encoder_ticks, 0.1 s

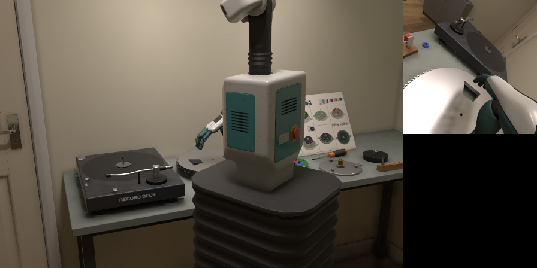R joints 27 46 84 78 -93 -61, 478 -420 111, 2 0 -100, 45 89 1, 96, tips 14 -27 114, 21 121 114, 4 122 116, -13 123 112, -29 118 91. Torso joints 359. Base. Camera -631 1002 716, 61 -73 -29, -77 -64 -1
2351,2572,3000,2938,993,1351,96,14,-27,114,21,121,114,4,122,116,-13,123,112,-29,118,91,359,0,0,2048

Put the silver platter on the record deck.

2377,2533,2922,2890,998,1287,96,15,-28,113,21,121,114,4,122,116,-13,123,112,-29,119,91,359,0,0,2048
